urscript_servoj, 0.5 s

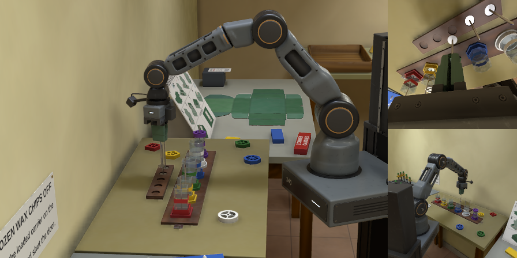R joints 21 31 86 0 63 19, 536 -180 149, 0 0 -100, -64 -77 0, 3. Torso joints 496. Base. Camera 955 1569 758, -27 -91 -31, -95 30 -3
servoj([0.3615, 0.5436, 1.5047, -0.0012, 1.0925, 0.3372])
rq_move(248)
set_torso([0.496])
set_base([0.000, 0.000, 0.0000])

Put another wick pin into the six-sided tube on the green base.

servoj([0.2715, 0.2767, 1.7091, 0.0031, 1.1597, 0.4113])
rq_move(255)
